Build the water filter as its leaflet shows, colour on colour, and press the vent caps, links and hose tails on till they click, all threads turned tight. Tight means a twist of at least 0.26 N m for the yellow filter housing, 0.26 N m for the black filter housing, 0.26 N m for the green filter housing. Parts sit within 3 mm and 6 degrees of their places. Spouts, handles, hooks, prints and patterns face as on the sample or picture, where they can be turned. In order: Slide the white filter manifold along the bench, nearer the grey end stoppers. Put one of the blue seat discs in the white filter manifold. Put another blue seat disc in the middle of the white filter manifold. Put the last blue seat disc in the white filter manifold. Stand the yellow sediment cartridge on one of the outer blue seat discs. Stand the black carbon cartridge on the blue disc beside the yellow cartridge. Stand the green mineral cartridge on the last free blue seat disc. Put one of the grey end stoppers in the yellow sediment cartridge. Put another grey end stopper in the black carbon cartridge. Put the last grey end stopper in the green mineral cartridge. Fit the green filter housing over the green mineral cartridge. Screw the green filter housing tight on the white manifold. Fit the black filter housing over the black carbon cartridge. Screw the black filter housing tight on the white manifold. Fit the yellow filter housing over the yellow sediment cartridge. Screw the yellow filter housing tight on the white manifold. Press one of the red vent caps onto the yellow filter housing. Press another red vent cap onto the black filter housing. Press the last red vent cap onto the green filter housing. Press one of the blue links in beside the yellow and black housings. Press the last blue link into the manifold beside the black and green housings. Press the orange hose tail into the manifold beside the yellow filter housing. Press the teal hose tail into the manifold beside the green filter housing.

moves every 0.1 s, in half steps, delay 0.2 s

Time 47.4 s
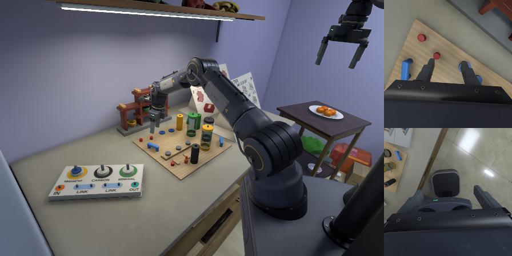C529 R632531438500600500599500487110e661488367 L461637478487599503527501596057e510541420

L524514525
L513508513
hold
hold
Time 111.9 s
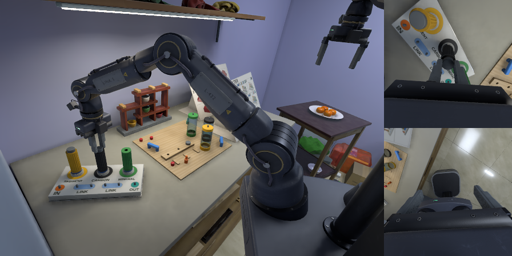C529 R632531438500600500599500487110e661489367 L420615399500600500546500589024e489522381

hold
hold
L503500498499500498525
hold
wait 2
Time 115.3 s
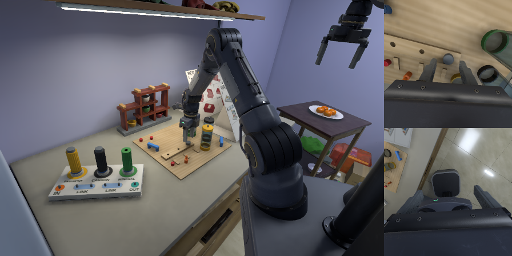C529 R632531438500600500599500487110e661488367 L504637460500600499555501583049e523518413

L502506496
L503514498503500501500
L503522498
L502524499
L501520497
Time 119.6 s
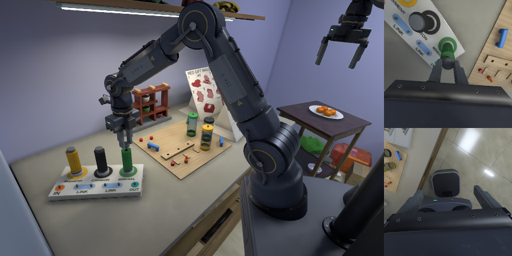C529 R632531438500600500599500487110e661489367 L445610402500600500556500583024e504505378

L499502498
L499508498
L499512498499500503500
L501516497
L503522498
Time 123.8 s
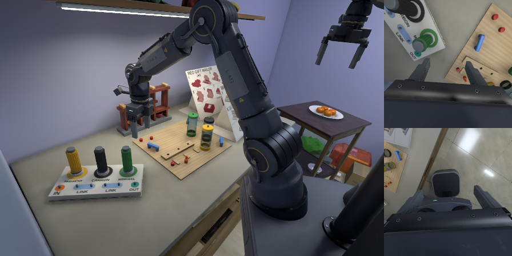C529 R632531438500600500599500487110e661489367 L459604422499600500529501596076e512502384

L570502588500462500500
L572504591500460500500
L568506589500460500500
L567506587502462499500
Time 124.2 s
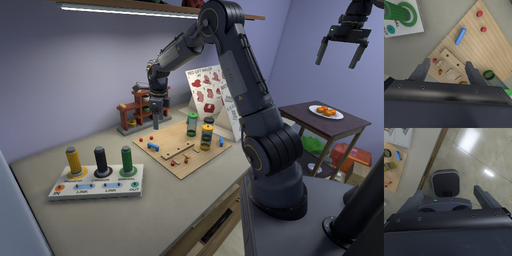C529 R632531438500600500599500487110e661489367 L472605439500600499506501600076e516503391

L570506588502462499500
L570506588500462500500
L569506586500462500500
L566506586501464502500
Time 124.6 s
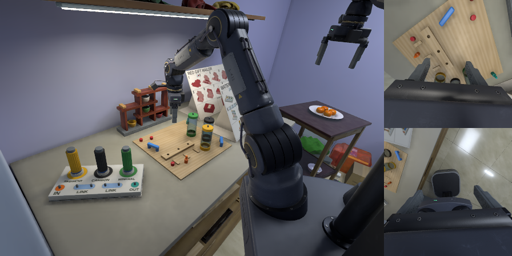C529 R632531438500600500599500487110e661489367 L486607458500600499478501597076e523507402

L561504579503466501500
L555504569502470499500
L547502558502474499500
L537502543500480500500
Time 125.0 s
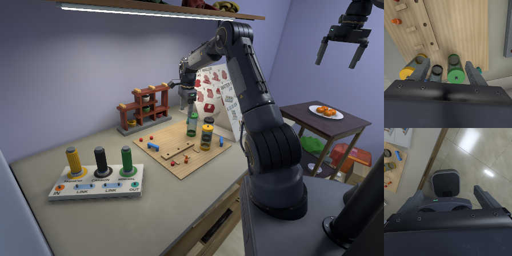C529 R632531438500600500599500487110e661489367 L501608478500600500450501587076e532516415

L526500531500486500500
L518500519500492500500
L508500509501496502500
L503498501
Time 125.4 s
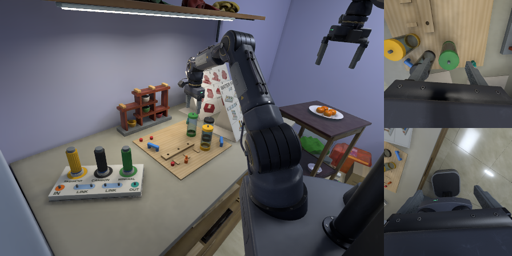C529 R632531438500600500599500487110e661488367 L508609487500600499439501579076e536521420

hold
L501496497502500499500
hold
L501500497
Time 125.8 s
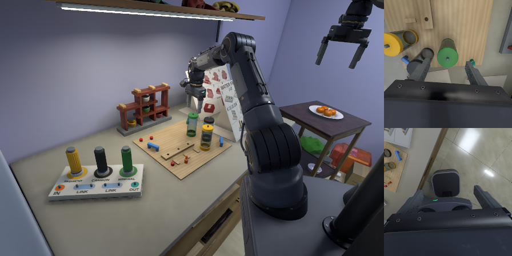C529 R632531438500600500599500487110e661488367 L508609488500600499438500579076e536521420

L502512496
L502524496
L501536497
L501544497
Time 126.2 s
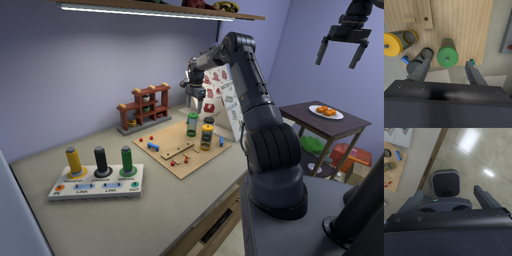C529 R632531438500600500599500487110e661488367 L508610488500600500438500579076e536521420

L501544497
L502536496
L503526498
L503518498
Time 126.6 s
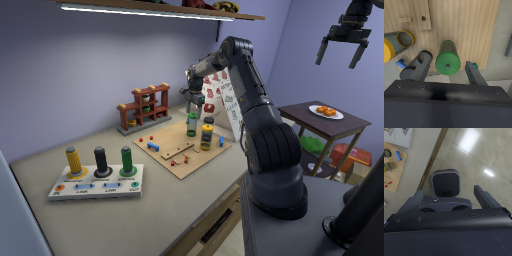C529 R632531438500600500599500487110e661489367 L508619488500600500438500579076e535525423

L502508499
hold
L501498497
hold
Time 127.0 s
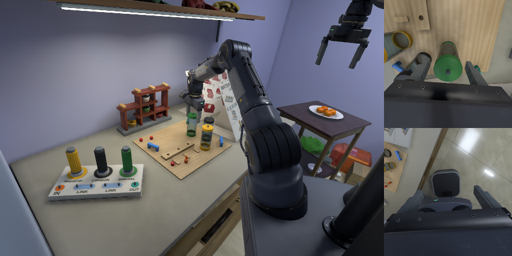C529 R632531438500600500599500487110e661488367 L509623488500600500438500579076e535527424

L501498497500500500473
hold
hold
hold
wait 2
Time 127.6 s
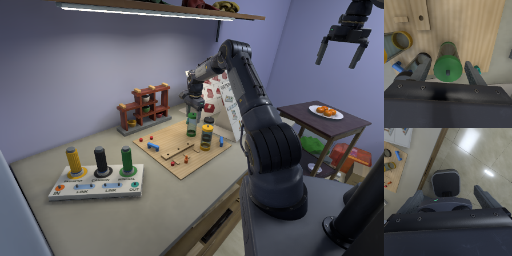C529 R632531438500600500599500487110e661488367 L509623488500600500438500579066e535527424

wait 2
L501496497
L498486494501498502500
L493476486501494502500
L479464469500486500500
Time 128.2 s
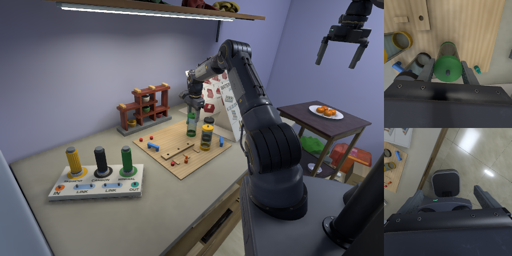C529 R632531438500600500599500487110e661489367 L508623487500600500438500578054e535526424

L464458447500478500500
L449452428500472500500
L440448415500466500500
L432446408500462500500
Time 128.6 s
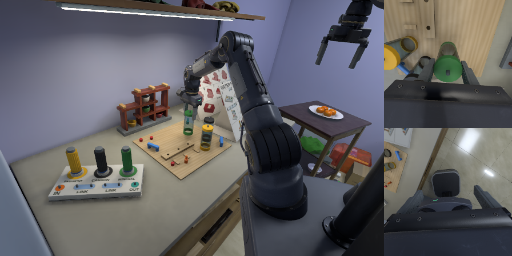C529 R632531438500600500599500487110e661488367 L503616480500600500429500571054e534520419

L433446405498460501500
L434448407498462501500
L433450405500462500500
L434452407500462500500
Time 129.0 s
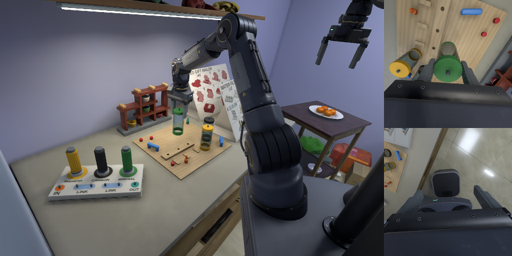C529 R632531438500600500599500487110e661489367 L489606461500600500413500549054e530509408

L433450405498460501500
L434450407498462501500e479476449
L435454409500462500500
L430456405500462500500
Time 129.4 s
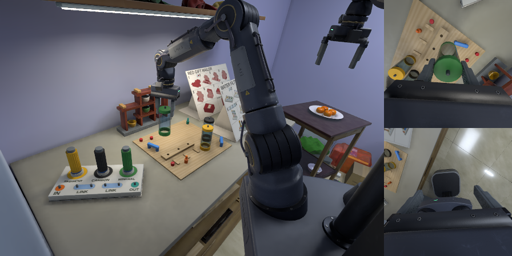C529 R632531438500600500599500487110e661489367 L474596442500600500403500523054e526501396

L433458405500462500500
L434462407500462500500
L436466410500462500500
L441474417498466501500
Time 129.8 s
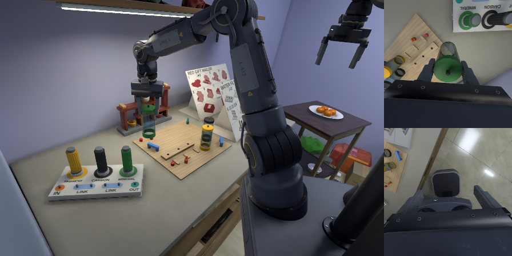C529 R632531438500600500599500487110e661489367 L460587423500600500400500496054e522497386

L449484428498470501500
L461500442500476500500
L470510455500482500500
L482516474
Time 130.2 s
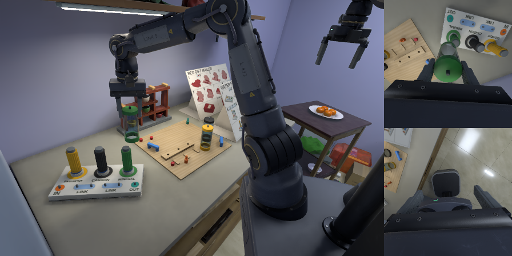C529 R632531438500600500599500487110e661489367 L447583405500600500405500470054e518498383

L493518486499496503500
L501512494
L502502496500498500500
hold
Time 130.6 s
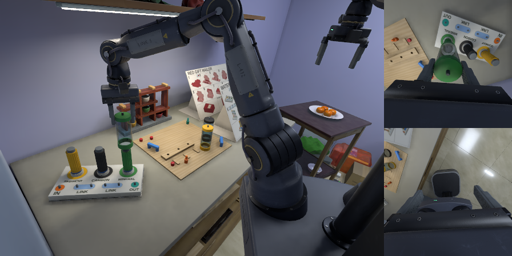C529 R632531438500600500599500487110e661489367 L444587402499600499406499465054e516500384

hold
L502502499502488499500
L502508499502474499500
L501520497502468499500
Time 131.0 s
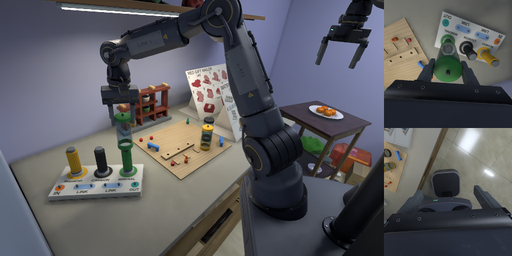C529 R632531438500600500599500487110e661489367 L444587402500600499407500464054e516500385

L501532497501466502500
L501548497500466500500
L502562499500466500500
L502568499500466500500
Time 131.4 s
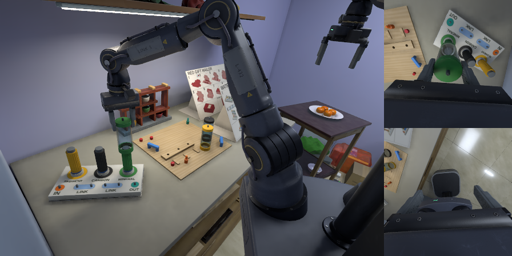C529 R632531438500600500599500487110e661489367 L444594402500600500419501441054e514503389

L503564498501466502500
L502556496501468502500
L502548496500470500500
L502536499500480500500
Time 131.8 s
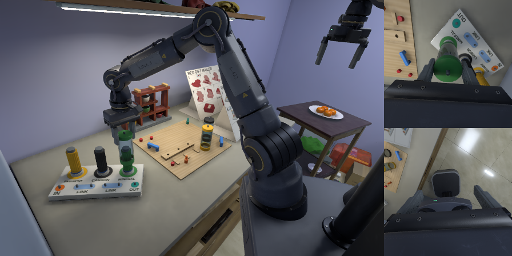C529 R632531438500600500599500487110e661489367 L444607402500600501434501425054e512507394

L502522499
L502516496
L501512497
L502510499
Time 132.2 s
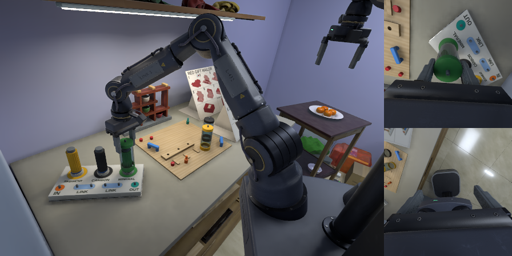C529 R632531438500600500599500487110e661489367 L444614402500600500443500418054e510512397

L502508499
hold
hold
hold
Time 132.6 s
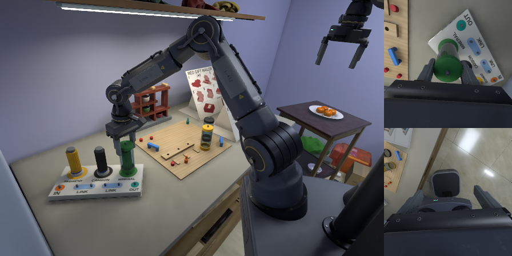C529 R632531438500600500599500487110e661489367 L444617402500600500443500418054e509513398

L502500499500534500500
L502500499500570500500
L502502499500600500500
L502502499500614500500
L501502497500622500500
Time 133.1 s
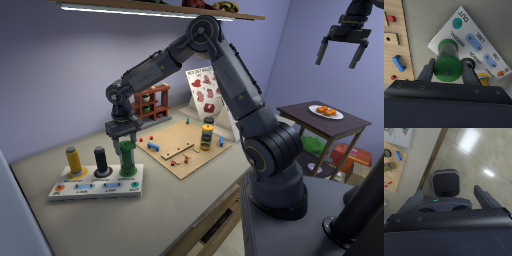C529 R632531438500600500599500487110e661489367 L444617402500600500426500433054e508512396

L501502497500620500500
L501502497500622500500
L501502497500624500500
L501502497500622500500
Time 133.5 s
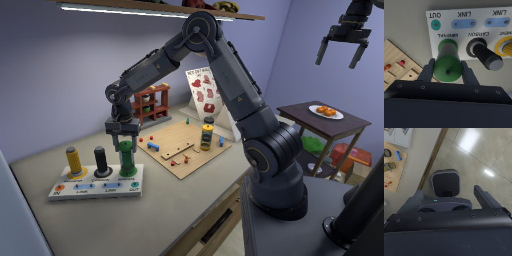C529 R632531438500600500599500487110e661489367 L444617402500600500400500509054e505510391

L501502497500622500500
L501502497500620500500
L501502497500620500500
L501502497500624500500
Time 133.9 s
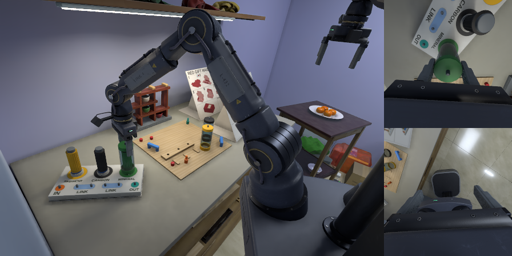C529 R632531438500600500599500487110e661489367 L444617402500600500445501584054e503509385

L501502497500626500500
L501502497500624500500
L499502498500622500500
L500502500500622500500
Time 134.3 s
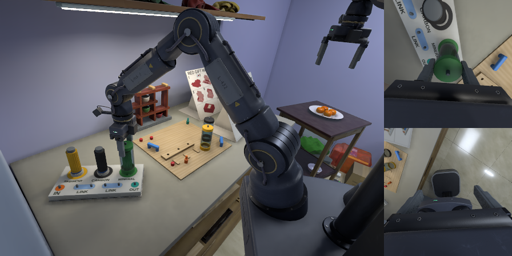C529 R632531438500600500599500487110e661489367 L444617402500600499529501596054e501508380

L500502500500622500500
L500502500500622500500
L502502499500624500500
L502502499500622500500
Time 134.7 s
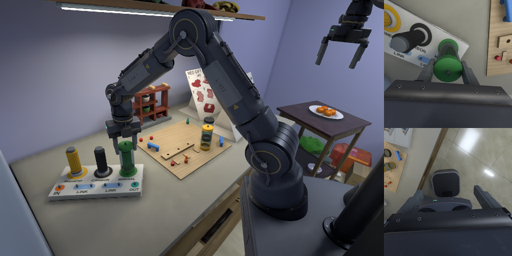C529 R632531438500600500599500487110e661489367 L444617402500600500596500529054e498508375

L502502499500624500500
L502502499500624500500
L502502499500620500500
L502502499500622500500e485506474
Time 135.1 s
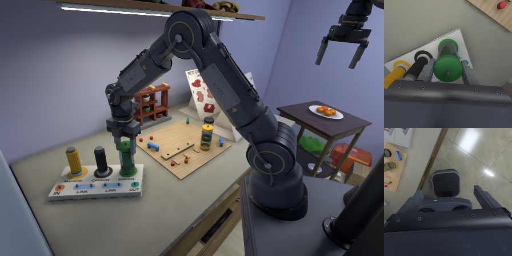C529 R632531438500600500599500487110e661489367 L444617402500600500589500454054e497509371

L502502499500620500500
L502502499500612500500
L502502499500596500500
L502502499500576500500
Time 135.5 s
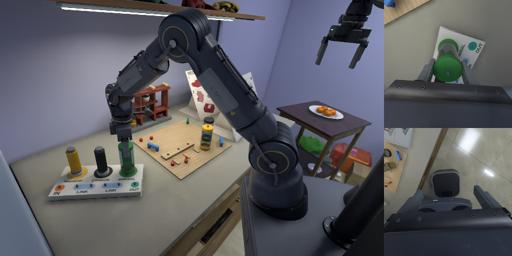C529 R632531438500600500599500487110e661488367 L444617402500600500523500403054e494509366

L502502499500556500500
L502502499500532500500
hold
hold
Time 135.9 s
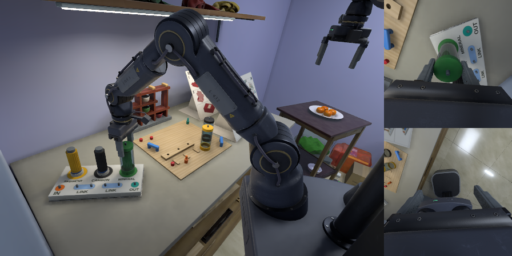C529 R632531438500600500599500487110e661488367 L444617402500600500465500406054e493510363

L502502499500502500514
hold
hold
hold
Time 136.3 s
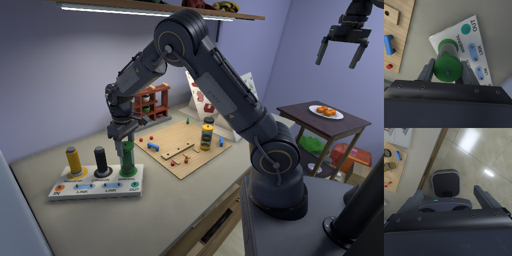C529 R632531438500600500599500487110e661488367 L444617402500600500462500407054e493510363

hold
hold
L502496496501494502500
L502496496501466502500
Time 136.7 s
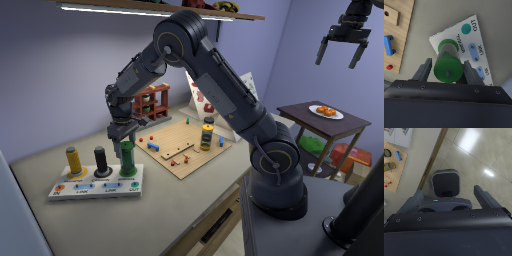C529 R632531438500600500599500487110e661488367 L444618402500600500462500408068e493511363

L501496497500432500500
L500496500500404500500
L500496500500388500500
L502498499500384500500
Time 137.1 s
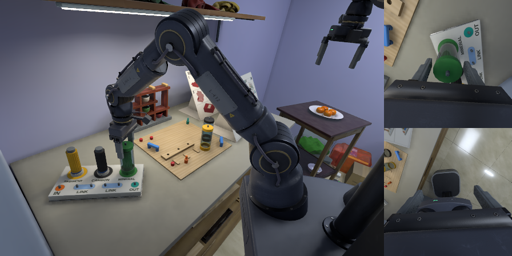C529 R632531438500600500599500487110e661488367 L444618402500600501485500401068e494510365

L501498497500382500500
L501498497500382500500
L502496496500382500500
L503498498500380500500
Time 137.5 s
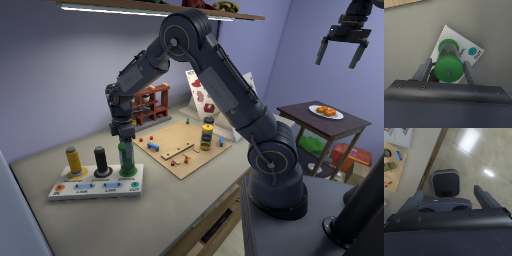C529 R632531438500600500599500487110e661488367 L444618402499600500562500422068e495509369

L502498499500380500500
L502498499500380500500
L501498497500380500500
L502498496500380500500
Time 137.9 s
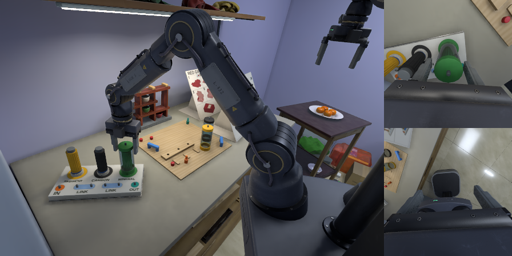C529 R632531438500600500599500487110e661488367 L444617402500600500600500496068e498509374

L502498496500380500500
L503498498500382500500
L502498499500384500500e506502515
L502498499500380500500
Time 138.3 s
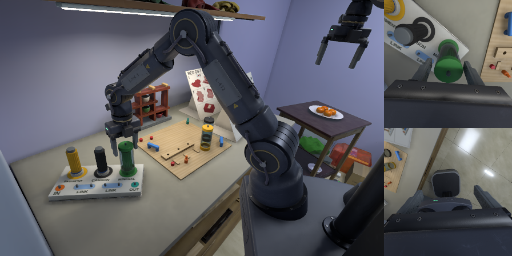C529 R632531438500600500599500487110e661488367 L444617402500600499568500574068e500508378

L501498497500380500500
L502498499500380500500
L502498499500382500500
L502498499500382500500
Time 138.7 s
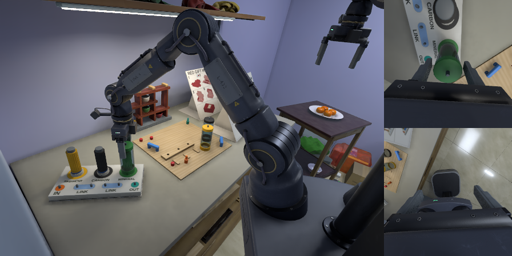C529 R632531438500600500599500487110e661488367 L444617402501600499489501599068e501509382

L502498499500380500500
L502498499500380500500
L502498496500384500500
L502498496500380500500
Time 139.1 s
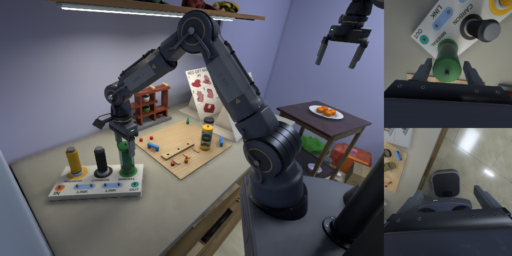C529 R632531438500600500599500487110e661488367 L444617402501600500412501548068e504510389

L501498497500382500500
L502500499498382501500
L502498499498382501500
L503498498500392500500
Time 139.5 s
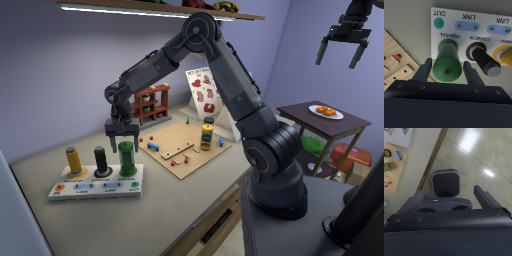C529 R632531438500600500599500487110e661488367 L444617402501600501403501475068e506512393

L501498497501408502500
L501498497500426500500
L502498499500446500500
L502498499500470500500
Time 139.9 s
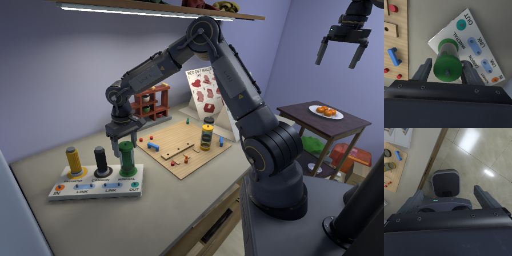C529 R632531438500600500599500487110e661488367 L444617402500600501449501414068e508514399

hold
hold
L502498496500500500482
hold
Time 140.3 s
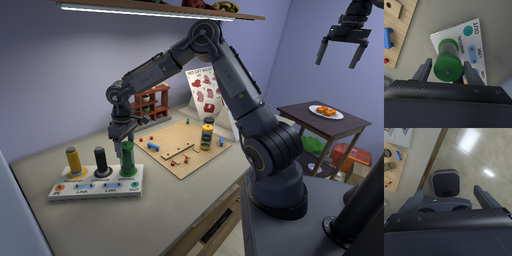C529 R632531438500600500599500487110e661488367 L444617402500600500472500404068e509515401

hold
L502498499
hold
hold
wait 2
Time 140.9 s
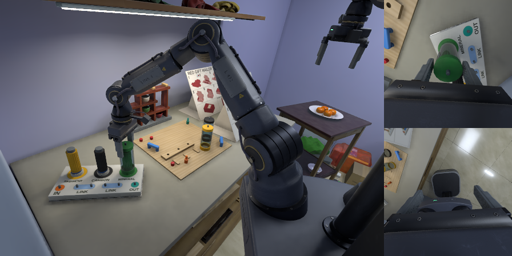C529 R632531438500600500599500487110e661488367 L444617402500600500472500404054e509515401

L502498499500506500500
L502498499500534500496
L502500499500566500500
L502500499500594500500
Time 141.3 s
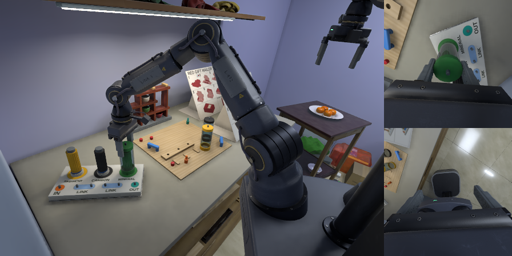C529 R632531438500600500599500487110e661488367 L444617402500600500468500405053e509515401

L501502497500610500500
L501502497500616500500
L501502497500620500500
L501502497500620500500
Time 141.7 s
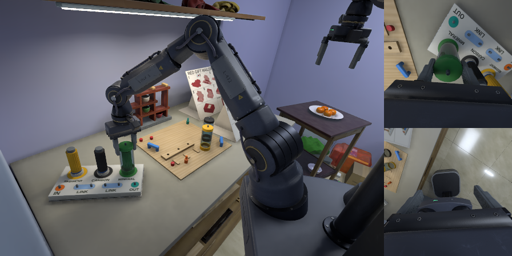C529 R632531438500600500599500487110e661488367 L444618402500600500410500457053e506512395

L501502497500618500500
L501502497500620500500
L499502496500618500500
L498502497500620500500
